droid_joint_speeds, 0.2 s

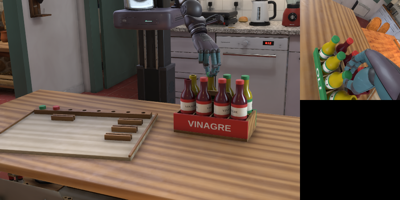R joints -53 52 -5 96 -7 -5 13, 431 450 202, 1 1 -100, 70 72 1, 17, tips 14 28 124, 24 60 126, 6 61 125, -10 43 56, -22 42 51. Torso joints 893. Base. Camera 1805 860 535, -87 -41 -29, -42 91 -3

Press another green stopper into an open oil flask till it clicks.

[-0.01, 0.05, -0.01, -0.01, 0.01, -0.04, 0.00, 0.97, 0.008, 0.003, 0.003, -0.001, -0.005, -0.002, 0.000, 0.000, 0.000, 0.000, 0.000, 0.000, 0.000, 0.000, 0.000, 0.000, 0.000, 0.000, 0.00]
